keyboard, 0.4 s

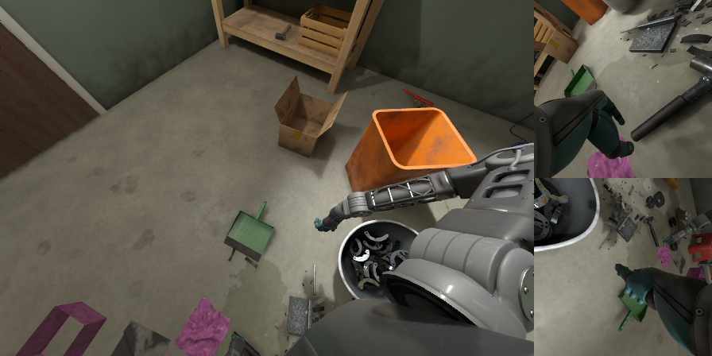R 263 809 227, -18 80 58, -38 49 -79, 0, tips 65 96 80, 23 80 104, 5 84 111, -13 79 106. L -146 1053 -310, -31 95 -6, -50 -22 -84, 21, tips 15 -22 124, 15 -72 125, 6 -44 74, -10 -40 66. Base. Head -38 63. Camera 1153, 0 89 45, 100 0 0

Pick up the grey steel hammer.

L> a1 f36 w4 j1
